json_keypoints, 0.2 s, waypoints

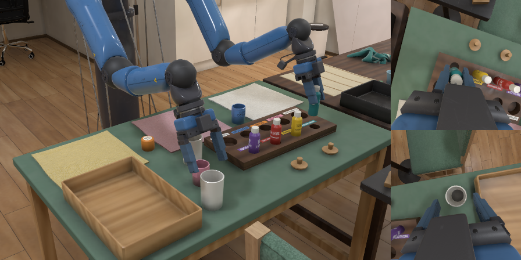R 737 -182 882, 46 2 -89, 5 -100 0, 82. L 640 331 887, 41 6 -91, 15 -99 1, 31. Base. Camera 1490 -761 1458, -72 52 -46, 59 81 -1
{"right": {"points": [681.0, -184.3, 988.5, 734.5, -130.8, 882.4, 739.1, -232.5, 882.2]}, "left": {"points": [590.4, 324.0, 996.3, 643.5, 305.4, 887.3, 636.0, 356.0, 887.0]}, "base": [0.0, 0.0, 0.000]}

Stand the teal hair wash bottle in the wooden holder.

{"right": {"points": [681.6, -184.1, 983.8, 735.2, -130.5, 877.8, 739.9, -232.2, 877.6]}, "left": {"points": [597.5, 324.5, 978.8, 650.3, 308.8, 869.8, 643.7, 353.7, 869.6]}}
